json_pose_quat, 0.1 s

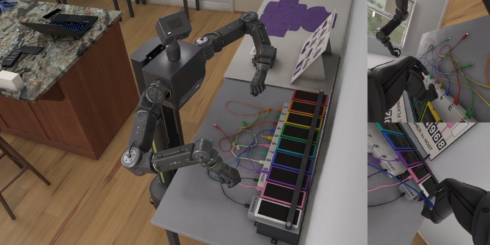R 543 -352 209, 5 -13 -99, 91 40 -1, 2, tips 15 28 91, 15 49 92, 5 38 52, -9 35 47, -18 35 43. L 400 180 196, 34 -6 -94, 18 98 0, 15, tips 14 -20 91, 14 -59 92, 6 -37 62, -8 -34 56, -17 -33 50. Base. Camera 957 -1023 1370, -47 53 -71, 81 57 -11
{"right": {"position": [0.543, -0.352, 0.209], "rotation": [0.056, 0.544, 0.836, -0.040], "gripper": 0.002, "thumb": [0.015, 0.028, 0.091], "index": [0.015, 0.049, 0.092], "middle": [0.005, 0.038, 0.052], "ring": [-0.009, 0.035, 0.047], "little": [-0.018, 0.035, 0.043]}, "left": {"position": [0.400, 0.180, 0.196], "rotation": [0.176, 0.087, 0.980, -0.015], "gripper": 0.015, "thumb": [0.014, -0.020, 0.091], "index": [0.014, -0.059, 0.092], "middle": [0.006, -0.037, 0.062], "ring": [-0.008, -0.034, 0.056], "little": [-0.017, -0.033, 0.050]}, "base": [0.000, 0.000, 0.000]}

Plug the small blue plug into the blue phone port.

{"right": {"position": [0.543, -0.350, 0.208], "rotation": [0.060, 0.539, 0.839, -0.038], "gripper": 0.000, "thumb": [0.018, 0.053, 0.072], "index": [0.021, 0.025, 0.073], "ring": [-0.009, 0.036, 0.047]}, "left": {"rotation": [0.176, 0.087, 0.980, -0.016], "index": [0.014, -0.059, 0.091], "ring": [-0.008, -0.034, 0.055], "little": [-0.018, -0.033, 0.050]}}
